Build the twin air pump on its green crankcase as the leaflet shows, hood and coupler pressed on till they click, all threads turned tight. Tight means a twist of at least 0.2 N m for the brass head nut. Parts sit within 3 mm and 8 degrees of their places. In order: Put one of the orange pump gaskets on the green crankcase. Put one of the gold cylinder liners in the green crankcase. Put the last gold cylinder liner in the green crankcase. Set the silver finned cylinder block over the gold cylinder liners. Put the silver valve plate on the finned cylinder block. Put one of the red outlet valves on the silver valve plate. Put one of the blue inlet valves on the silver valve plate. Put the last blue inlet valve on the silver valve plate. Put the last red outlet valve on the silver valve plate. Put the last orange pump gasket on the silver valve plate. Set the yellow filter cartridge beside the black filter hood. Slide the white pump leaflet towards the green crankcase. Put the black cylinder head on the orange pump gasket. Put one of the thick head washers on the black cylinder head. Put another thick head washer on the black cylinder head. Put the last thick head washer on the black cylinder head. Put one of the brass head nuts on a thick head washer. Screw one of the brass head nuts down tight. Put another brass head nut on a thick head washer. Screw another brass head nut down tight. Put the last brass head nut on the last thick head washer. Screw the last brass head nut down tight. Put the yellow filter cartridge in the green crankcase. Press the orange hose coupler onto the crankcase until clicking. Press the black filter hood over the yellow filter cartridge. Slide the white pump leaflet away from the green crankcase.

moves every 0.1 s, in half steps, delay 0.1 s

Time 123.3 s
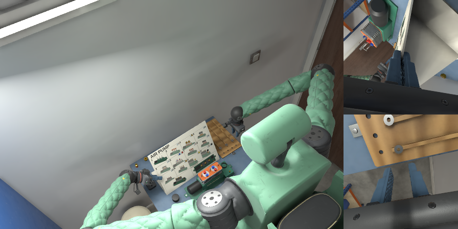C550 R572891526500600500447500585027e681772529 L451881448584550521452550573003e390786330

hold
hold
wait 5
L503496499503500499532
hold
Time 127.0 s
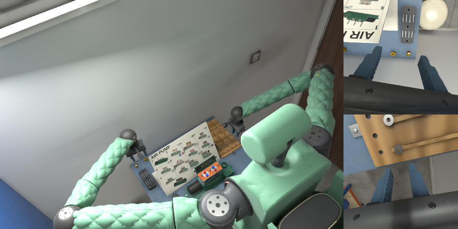C550 R572892526500600500447500585027e681772529 L424839461508600501409508460063e385751342

L493580507483482503500
L497596501
L499604497e506546545
L501602496500500500500e507544543
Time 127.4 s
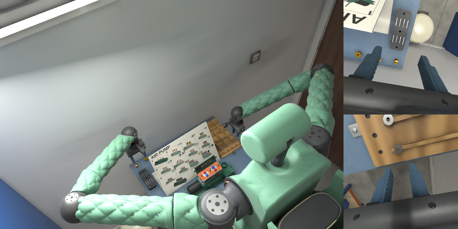C550 R572892526500600500447500585027e681772529 L422854464507599488416500446063e386756354

L501604498e509548544
L501606498e510552543
L501600498e509546540
L501594498
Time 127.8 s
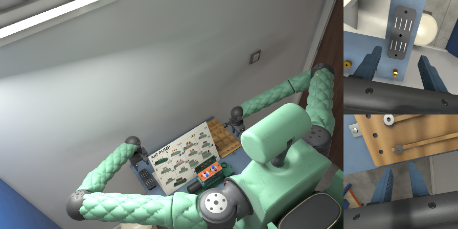C550 R572892526500600500447500585027e681771529 L421876463508599488416500446063e387765360

L501578498
L501562498
L502546497
L502528497
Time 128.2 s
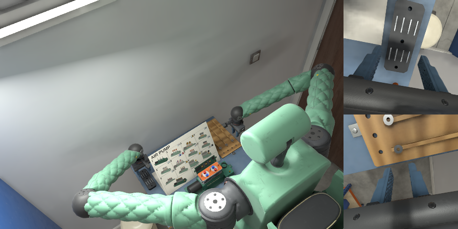C550 R572892526500600500447500585027e681772529 L422894464508599488416500446063e389773365

L501514498
hold
hold
hold
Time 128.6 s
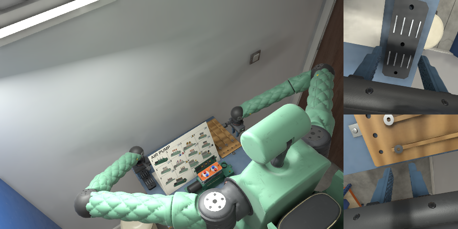C550 R572892526500600500447500585027e681772529 L422898463507599488416500446063e389775366

L501518498
L499536497
L499542497
L498536499
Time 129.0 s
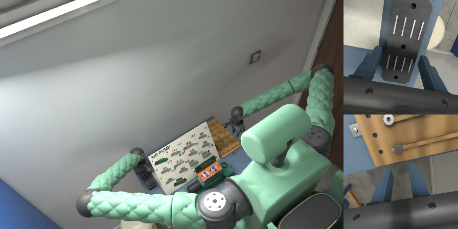C550 R572892526500600500447500585027e681772529 L422903463507599488416500446063e390777368

L501520498e508512524
L502506497e505504521
Le504504515
L501498496500500500493
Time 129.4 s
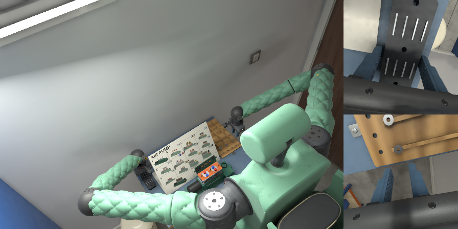C550 R572892526500600500447500585027e681772529 L421907464507599488416500446063e391779370

hold
hold
L500498500500500500493
hold
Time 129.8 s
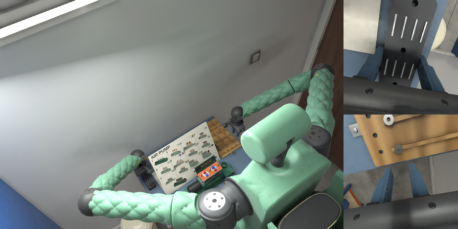C550 R572892526500600500447500585027e681772529 L421907463507599488416500446056e391779369

L501498498
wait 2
L501484498
L501468498
L501448498
